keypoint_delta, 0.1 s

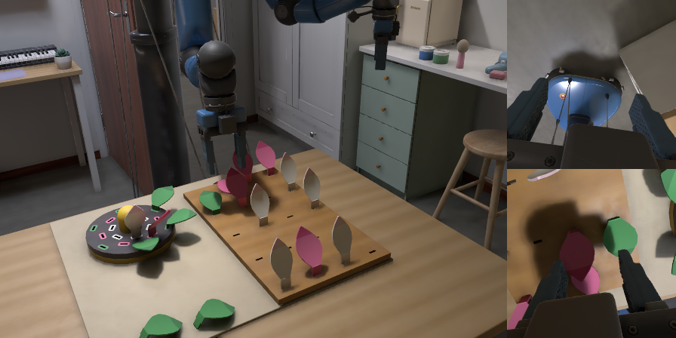R -74 470 951, 4 99 -14, -92 -2 -39, 60. L 364 390 1456, 0 100 0, -19 0 -98, 94. Base. Camera 581, -1 45 89, 100 3 0

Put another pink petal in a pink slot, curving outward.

R514506507503500510509502496 L500500500 B500500500
